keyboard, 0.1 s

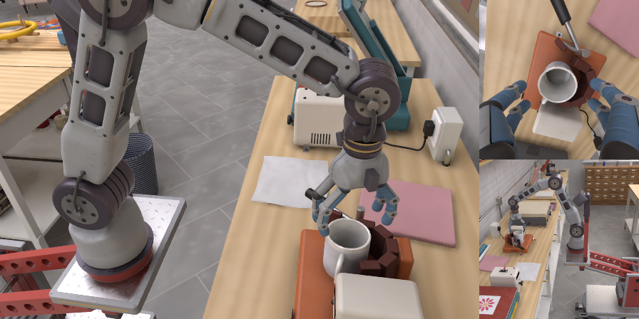R 175 496 504, 0 100 0, 99 0 17, 99, tips 18 -58 146, 18 57 147, -18 57 147, -18 -57 146. Base. Camera 693, -3 58 82, 100 6 0

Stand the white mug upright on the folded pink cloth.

-
